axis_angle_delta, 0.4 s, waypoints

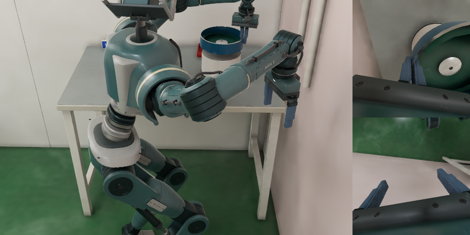R 331 -374 316, 0 0 -100, 0 100 0, 110. L 557 336 197, -1 2 -100, -83 56 2, 4. Base. Camera -213 -1224 977, 23 79 -57, 96 -29 -2

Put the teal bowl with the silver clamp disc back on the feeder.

right position: -0.1 0.0 0.0
left position: -0.1 0.0 -0.7; rotation: 0.46 0.89 -0.01 2.0; gripper: 0.0
base: 0.0 0.0 0.0
